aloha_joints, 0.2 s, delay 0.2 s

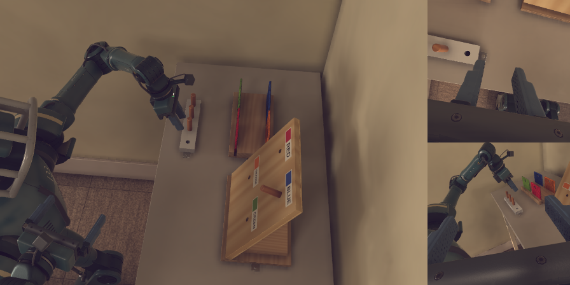R joints 69 52 -3 137 -64 65 22, 257 -107 409, 26 96 -14, 96 -27 -5, 110. L joints 95 74 -63 118 -88 101 42, 418 338 206, 37 -1 -93, -1 -100 1, 36. Torso joints 345. Base. Camera 572 -624 1342, -3 62 -79, 100 8 2
[1.654, 1.300, -1.095, 2.054, -1.543, 1.767, 0.736, 0.32, 1.213, 0.916, -0.048, 2.385, -1.114, 1.136, 0.390, 1.00, 0.345, 0.000, 0.000, 0.000]

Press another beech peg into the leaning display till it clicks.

[1.530, 1.346, -1.169, 1.803, -1.554, 1.807, 0.449, 0.32, 1.212, 0.916, -0.048, 2.385, -1.114, 1.136, 0.390, 1.00, 0.345, 0.000, 0.000, 0.000]
